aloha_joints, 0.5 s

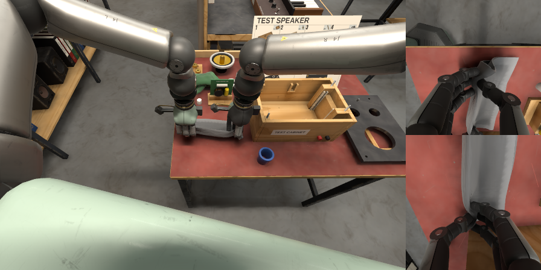R joints 103 10 -114 95 -67 10 163, 504 -16 854, 0 0 -100, 98 21 0, 5, tips 0 -10 144, 23 3 147, 0 13 147, -23 0 145. L joints 107 32 -120 114 -66 4 -1, 466 155 852, 0 1 -100, 99 16 0, 5, tips 0 15 144, 23 1 145, 0 -8 148, -23 -2 145. Torso joints 691. Base. Camera 123 17 1403, 52 12 -85, 23 -97 0
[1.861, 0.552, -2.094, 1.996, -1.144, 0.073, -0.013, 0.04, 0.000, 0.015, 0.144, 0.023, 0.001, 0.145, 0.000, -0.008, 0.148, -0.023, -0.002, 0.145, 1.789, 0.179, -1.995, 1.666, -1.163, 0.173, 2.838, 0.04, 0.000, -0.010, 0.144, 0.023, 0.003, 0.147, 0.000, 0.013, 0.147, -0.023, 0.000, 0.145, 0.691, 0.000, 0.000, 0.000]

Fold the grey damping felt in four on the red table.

[1.814, 0.556, -2.102, 2.091, -1.133, -0.015, 0.072, 0.00, 0.000, -0.003, 0.135, 0.023, 0.007, 0.141, 0.000, 0.008, 0.141, -0.023, 0.006, 0.141, 1.764, 0.208, -2.018, 1.788, -1.133, 0.096, 2.918, 0.00, 0.000, 0.008, 0.134, 0.023, -0.009, 0.141, 0.000, 0.000, 0.142, -0.023, -0.006, 0.142, 0.690, 0.000, 0.000, -0.001]
